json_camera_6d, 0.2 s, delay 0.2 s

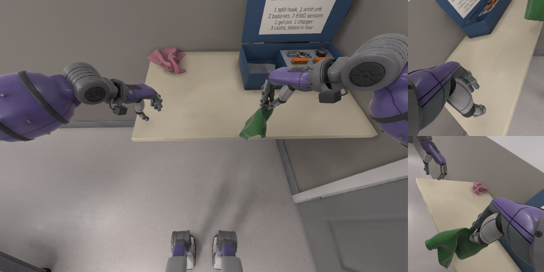R 184 -96 451, -12 48 87, -58 -74 33, 1, tips 13 36 125, 22 52 126, 4 52 126, -13 48 122. L -185 -84 548, 0 50 87, -58 71 -41, 40, tips 15 -19 125, 21 -74 125, 4 -74 125, -13 -74 122. Base. Head 0 60. Camera 1286, 0 -50 -87
{"right": {"position": [0.184, -0.096, 0.451], "rotation": [-0.805, 0.467, -0.365, -0.581, -0.744, 0.331], "gripper": 0.001, "thumb": [0.013, 0.036, 0.125], "index": [0.022, 0.052, 0.126], "middle": [0.004, 0.052, 0.126], "ring": [-0.013, 0.048, 0.122]}, "left": {"position": [-0.185, -0.084, 0.548], "rotation": [0.817, 0.499, -0.289, -0.577, 0.708, -0.408], "gripper": 0.040, "thumb": [0.015, -0.019, 0.125], "index": [0.021, -0.074, 0.125], "middle": [0.004, -0.074, 0.125], "ring": [-0.013, -0.074, 0.122]}, "base": [0.000, 0.000, 0.000], "head": [-0.001, 1.049]}

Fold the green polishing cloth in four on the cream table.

{"right": {"position": [0.237, -0.078, 0.442], "rotation": [-0.914, 0.284, -0.288, -0.381, -0.844, 0.378], "gripper": 0.000, "thumb": [0.017, 0.058, 0.117], "index": [0.020, 0.040, 0.121], "middle": [0.005, 0.045, 0.122], "ring": [-0.012, 0.047, 0.122]}, "left": {"position": [-0.185, -0.084, 0.548], "rotation": [0.817, 0.499, -0.288, -0.577, 0.707, -0.409], "gripper": 0.040, "thumb": [0.015, -0.019, 0.125], "index": [0.021, -0.074, 0.126], "middle": [0.004, -0.074, 0.126], "ring": [-0.012, -0.074, 0.122]}, "base": [0.000, 0.000, 0.000], "head": [-0.001, 1.049]}
